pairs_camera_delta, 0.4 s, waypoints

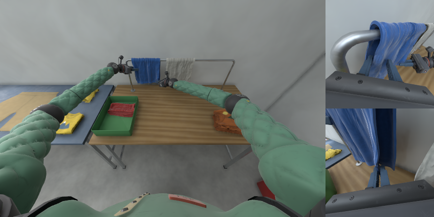R -50 -266 1070, -68 -24 69, 69 -52 50, 6. L -248 -363 989, 66 -25 71, 71 51 -48, 40. Base. Head 0 46. Camera 730, 0 -69 -73

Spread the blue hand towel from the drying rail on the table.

R: position x=-1 y=-1 z=+0 rotation rx=-0.1 ry=+0.1 rz=+0.5 grip=-3 | L: position x=+0 y=+0 z=+0 | base forward=+0 left=+0 turn_left=+0.0
